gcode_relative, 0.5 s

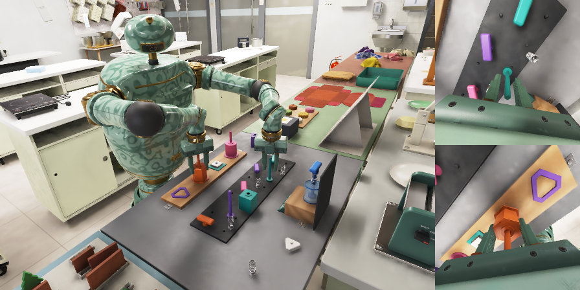R 326 -50 62, 0 0 -100, -52 -86 0, 47. L 553 84 70, 0 0 -100, 95 31 0, 28. Base. Camera 917 -719 616, -53 71 -46, 82 58 -5

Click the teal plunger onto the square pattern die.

T1 G91 G1 X0.4 Y0.8 Z0.3 A0.0 B0.0 C0.0 S60.7
T2 G91 G1 X0.0 Y1.0 Z0.6 A0.0 B0.0 C0.0 S0.0
